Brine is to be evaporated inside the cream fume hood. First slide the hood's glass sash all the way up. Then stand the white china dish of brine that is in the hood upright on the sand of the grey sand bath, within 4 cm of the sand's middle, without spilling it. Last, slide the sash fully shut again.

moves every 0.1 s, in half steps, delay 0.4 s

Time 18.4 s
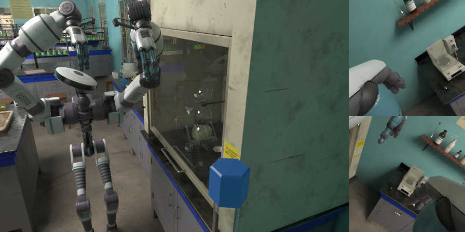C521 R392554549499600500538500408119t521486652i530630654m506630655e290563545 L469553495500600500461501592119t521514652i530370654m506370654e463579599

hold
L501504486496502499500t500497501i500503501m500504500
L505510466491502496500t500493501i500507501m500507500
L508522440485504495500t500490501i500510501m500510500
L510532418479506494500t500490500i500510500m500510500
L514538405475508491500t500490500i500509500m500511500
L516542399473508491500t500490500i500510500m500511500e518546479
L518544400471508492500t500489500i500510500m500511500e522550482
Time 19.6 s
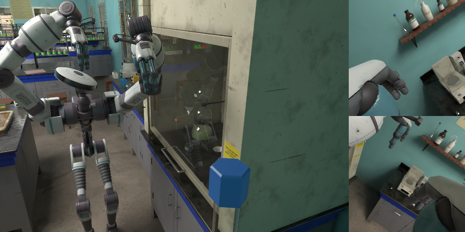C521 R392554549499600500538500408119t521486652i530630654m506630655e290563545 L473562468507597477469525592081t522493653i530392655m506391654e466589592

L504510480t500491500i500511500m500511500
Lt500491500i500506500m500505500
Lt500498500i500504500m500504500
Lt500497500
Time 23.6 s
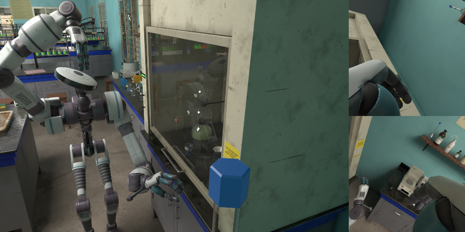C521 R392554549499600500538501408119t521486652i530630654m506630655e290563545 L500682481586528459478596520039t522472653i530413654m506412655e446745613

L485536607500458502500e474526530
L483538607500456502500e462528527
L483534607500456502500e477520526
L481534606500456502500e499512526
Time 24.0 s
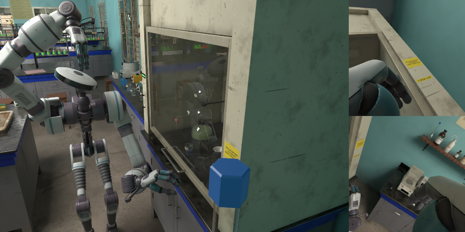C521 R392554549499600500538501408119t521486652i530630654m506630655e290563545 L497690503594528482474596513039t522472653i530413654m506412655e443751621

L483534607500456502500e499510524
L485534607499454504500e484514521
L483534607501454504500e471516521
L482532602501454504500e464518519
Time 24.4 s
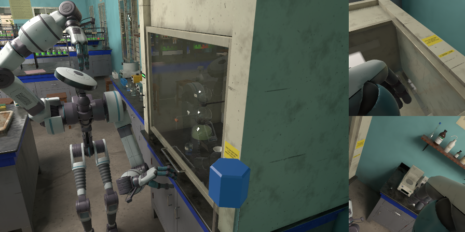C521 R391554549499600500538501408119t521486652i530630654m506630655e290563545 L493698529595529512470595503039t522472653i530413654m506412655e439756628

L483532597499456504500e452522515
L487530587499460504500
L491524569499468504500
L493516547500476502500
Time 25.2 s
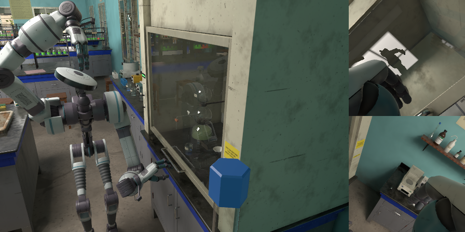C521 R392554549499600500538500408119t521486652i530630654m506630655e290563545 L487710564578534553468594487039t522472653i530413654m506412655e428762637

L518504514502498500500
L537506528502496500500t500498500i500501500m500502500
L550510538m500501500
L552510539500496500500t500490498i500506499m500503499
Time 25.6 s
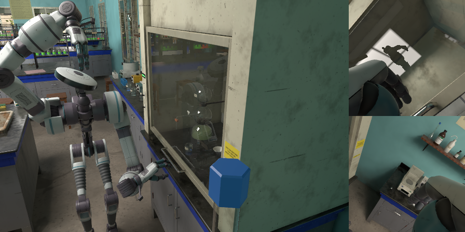C521 R392554549499600500538500408119t521486652i530630654m506630655e290563545 L487710565577534555468594486039t522472653i530413654m506412655e428762637

L543508533t500498500i500502500m500503500
L532504523500498500500t500497500i500504500m500505500e501502515
L516502511t500499501i500503501e489504506
Lt500497500i500504500m500505500
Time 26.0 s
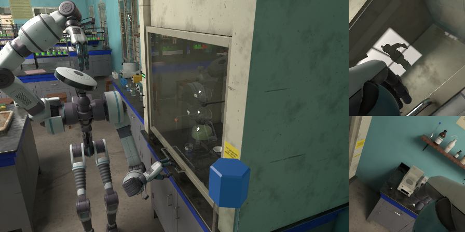C521 R392554549499600500538500408119t521486652i530630654m506630655e290563545 L495712572575534557468594487033t522468653i530415654m506414654e432762643

L500500502t500496500i500505500m500505500
Lt500496500i500506500m500505500
Lt500496500m500505500
Lt500496500i500505500m500505500
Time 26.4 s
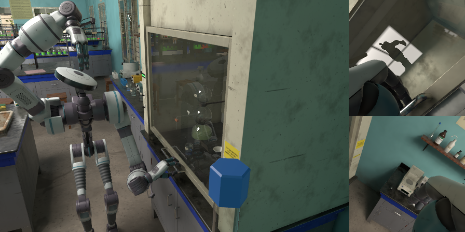C521 R392554549499600500538500408119t521486652i530630654m506630655e290563545 L500712575574534558468594486025t522465653i530420655m506419654e431763644

Lt500496500i500506500m500505500
Lt499496500i500506500m500505500
Lt499496500i500506500m499500500
L500492500t500496500i500506500m500499500
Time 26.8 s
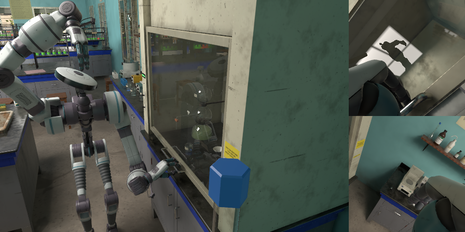C521 R392554549499600500538500408119t521486652i530630654m506630655e290563545 L500712575575534557468594486012t522459653i530427655m506427654e431763645

L500480498t500495500i500502499
L500460498t501490497i500507497m500504498
L500438500t503474490i500514493m500509496
L498414502t505455481i499521490m501513494
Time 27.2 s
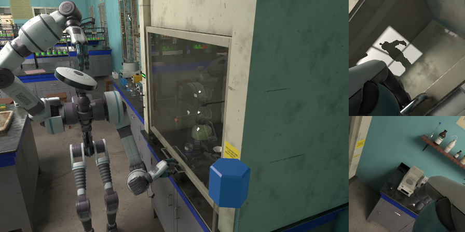C521 R392554549499600500538500408119t521486652i530630654m506630655e290563545 L500711575575534557468594486007t521457654i530433655m506427655e431763645

L498392502500500498500t506450480i499517492e527478456
L496380499e533474447
L496378499t505456481i499518490e532470443
L496374497e528468438
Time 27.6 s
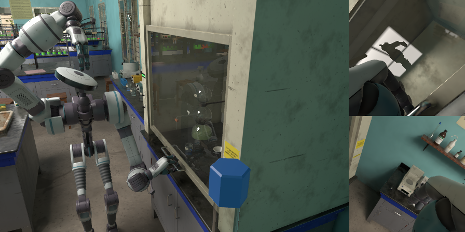C521 R392554549499600500538501408119t521486652i530630654m506630655e290563545 L500702575574534558468594487006t521465655i530441652m506436651e433762641

L496374497500500498500t505457482e529464436
L494376499e529462434
L496380499e529460434
L496380497e528456430
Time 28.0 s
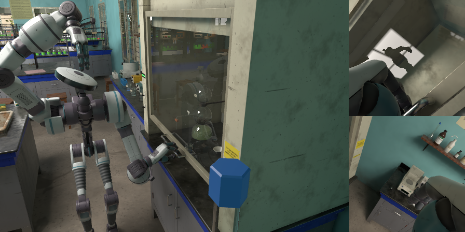C521 R392554549499600500538501408119t521486652i530630654m506630655e290563545 L500679575574534558468594487004t520462654i529440652m507436651e439756630

L496378497e528450430
L496378497500502498500e526444430
L496378497e528440430
L496380497
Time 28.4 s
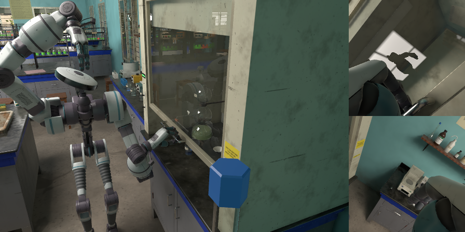C521 R392554549499600500538501408119t521486652i530630654m506630655e290563545 L500656575574533558469594487004t520462654i529440652m507436651e445747616

L496380497500500498500
L496380497
L496380497e523422435
L496384497e524420441
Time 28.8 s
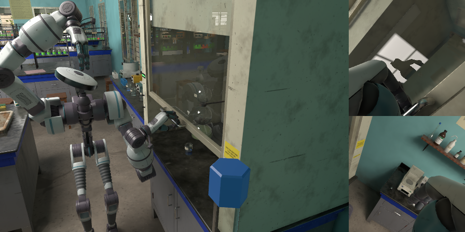C521 R392554549499600500538501408119t521486652i530630654m506630655e290563545 L500632575575532558469594487004t520461654i529440652m507436651e450735602

L496388497e526420450
L496400497e532424461
L496414497502502498500e528434471
L496434497e517450477
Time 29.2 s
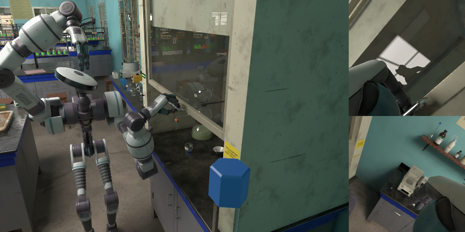C521 R392554549499600500538500408119t521486652i530630654m506630655e290563545 L500609575575532559470594487003t520461654i529440652m507435651e455719588

L496452497
L496470497
Lt506456481i500518491
hold
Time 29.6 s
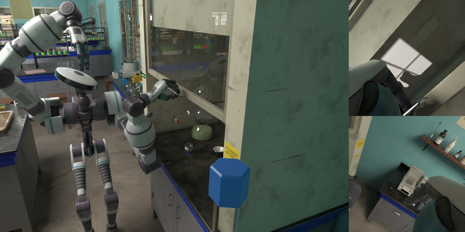C521 R392554549499600500538501408119t521486652i530630654m506630655e290563545 L500592575575531559470595488003t520461654i529439652m507435651e460705582

hold
L496496499t505465488i500512494m500503499
L496502499t501487497i500504498m500501499
L496504497t500501500i500500499m500500499
L496504497i500500499m500500499
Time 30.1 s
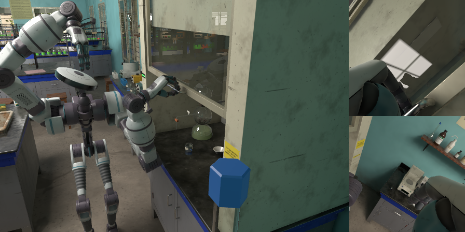C521 R392554549499600500538501408119t521486652i530630654m506630655e290563545 L500590575575531558470595488004t520464654i529441652m507437650e460703581

L498506498t500501500m500500499
Lt500501500i500501500m500499500
L496508497t500503500i500498500m500498500
Lt500504499i500490500m500492501
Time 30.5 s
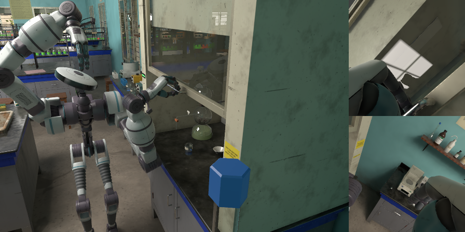C521 R392554549499600500538500408119t521486652i530630654m506630655e290563545 L500590575575531558471595488007t520465654i529439652m507435651e460704581

L500506500t501504499i500482500m500485502
L500506500t501504500i500477501m499481503
Lt501506500m499485502
L496502497i501492502
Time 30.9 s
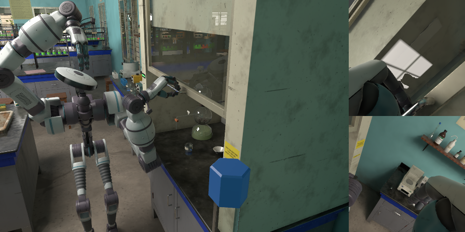C521 R392554549499600500538500408119t521486652i530630654m506630655e290563545 L500591575575531558470595488013t520467654i529435653m507432651e459705581

L482494486t501502499i501498501
L463486472e503474486
L445482461500498508500e501452474
L436486463502498519500t500501500i500499500m500499500e478448457
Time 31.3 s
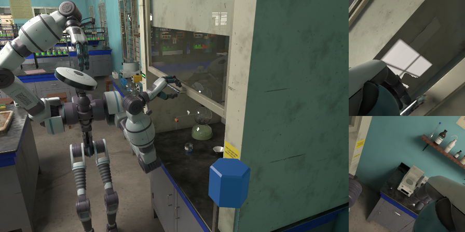C521 R392554549499600500538500408119t521486652i530630654m506630655e290563545 L500592575575531558470595488040t521472654i529412654m506412654e459705581

L439502478504500529500t500505500i500495500m500495500
L451520501507500536500t500508500i500492500m500492500
L467538522511500539500t500511500i500490500m500490500
L479550537511500539500t500511500i500489500m500490500
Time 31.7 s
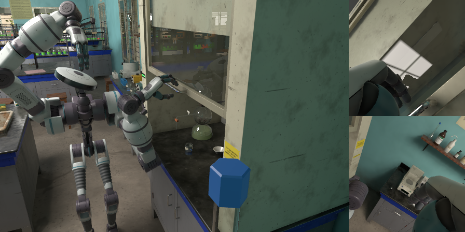C521 R392554549499600500538500408119t521486652i530630654m506630655e290563545 L492590569574533559467594488042t521473653i530411655m506411654e457698576

L490560549510502541500t500511500i500489500m500489500
L497564556510502541500t500511500i500489500m500489500e470522496
L504570564510504541500t500511500i500490500m500489500e477528504
L511576569510504541500t500511500i500490500m500489500e480532508
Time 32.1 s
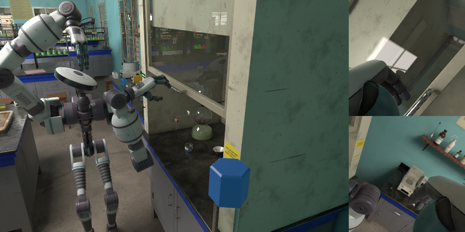C521 R391554549499600500538501408119t521486652i530630654m506630655e290563545 L482595570564547561445583494061t521483653i530401655m506401654e446698569

L520580575509506538500t500509500i500492500m500492500e482534511
L526582576507506538500e487536514
L532580578503506535500
L536578578502508533500
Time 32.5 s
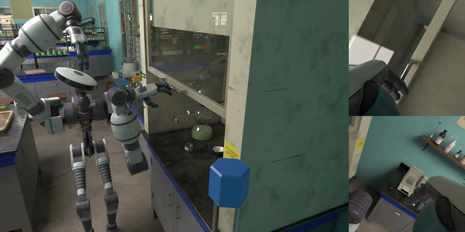C521 R392554549499600500538500408119t521486652i530630654m506630655e290563545 L481612584549559564421562502093t521499653i530385655m506385654e441703570

L542578579500508531500
L545576580499508528500e510528522
L550574579497508526500e518524524
L554572578495508524500e520522524
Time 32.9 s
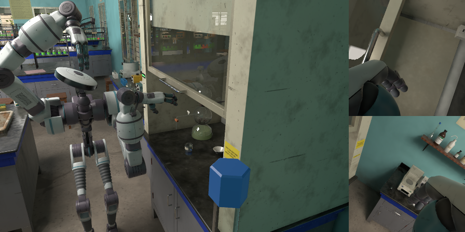C521 R392554549499600500538500408119t521486652i530630654m506630655e290563545 L486627598537567564410543508103t521504653i530381655m506381654e438711573

L559572575492508521500e520516522
L563570573488508520500e524512523
L568568570486508518500e528508522
L574564569485508515500e533502521
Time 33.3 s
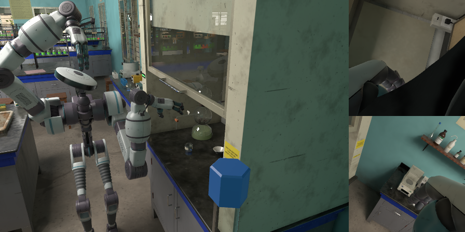C521 R392554549499600500538500408119t521486652i530630654m506630655e290563545 L496645616526575561403522514103t521504653i530381655m506381654e441716578

L579566566481506513500e535500519
L583564563478506510500e535494517
L587562558476504510500e538490516
L590560552474500507500
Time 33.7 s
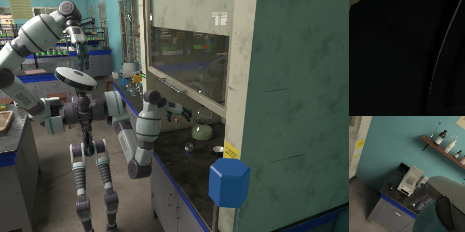C521 R392554549499600500538500408119t521486652i530630654m506630655e290563545 L507658629519582554402511517103t521504653i530381655m506381654e447718582

L593562547472498507500
L596564539469496504500
L597564533467492504500
L599566525467488504500
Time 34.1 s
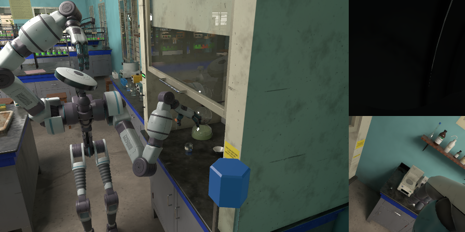C521 R392554549499600500538500408119t521486652i530630654m506630655e290563545 L524672641513591541402505519103t521504653i530381655m506381654e454716586

L595568516469484504500
L588566509471480504500
L569556501477482504500
L551544498483486503500
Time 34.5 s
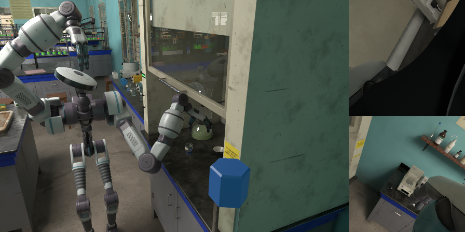C521 R392554549499600500538500408119t521486652i530630654m506630655e290563545 L543685648506598520401503514103t521504653i530381655m506381654e462710587

L527524495492492500500
L511508496496496499500
hold
hold
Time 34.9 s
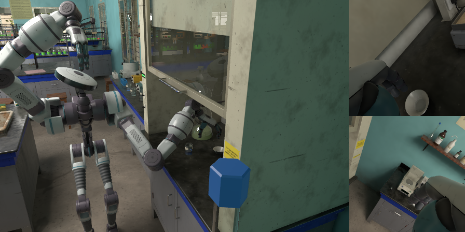C521 R392554549499600500538500408119t521486652i530630654m506630655e290563545 L558698649500600503400500501103t521504653i530381655m506381654e467706588

hold
hold
L510506500500494500500
L518514501500486500500
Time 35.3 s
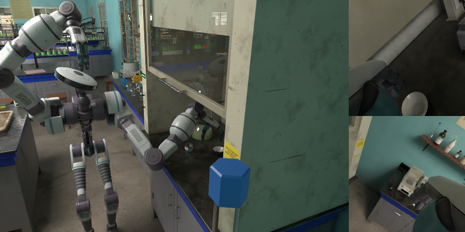C521 R392554549499600500538500408119t521486652i530630654m506630655e290563545 L561700648500600500400500499103t521504653i530381655m506381654e467706588

L528522501500478500500
L534526503500474498500
L538528501500472498500
L538532503502470500500
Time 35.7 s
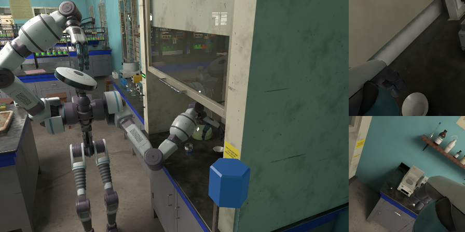C521 R392554549499600500538500408119t521486652i530630654m506630655e290563545 L563701649500600500400500494103t521504653i530381655m506381654e466706588

L536538503502472500500
L530546504500476498500t500497500i500501500m500502500
L520554502500484498500t500498500i499500500m500501500e484518499
L510556502500490498500t500495501i500502500m500502500
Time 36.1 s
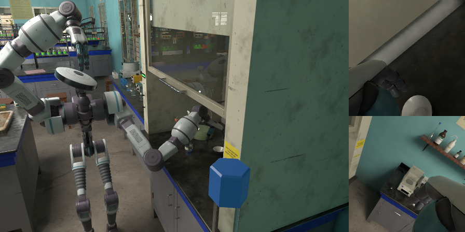C521 R392554549499600500538500408119t521486652i530630654m506630655e290563545 L570707649499600499403499475103t521504653i530381655m506381654e466708588

L504546499t500498500i500501500
L502534500t500495500i500504500m500505500
L500518500t500493500i500506500m500508500
Lt500491500i500509500m500510500
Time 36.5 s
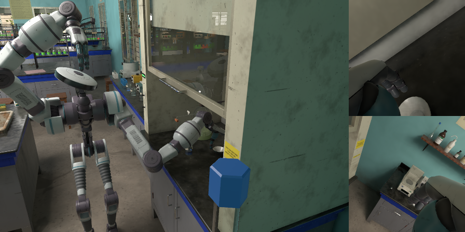C521 R392554549499600500538500408119t521486652i530630654m506630655e290563545 L574719650500600499407499463098t521500654i530382655m506382654e463711588

Lt500490500i500510500m500510500
Lt500490500i500511500m500511500
Lt500492500i500510500m500505500
Lt500503500i500499500m500505500
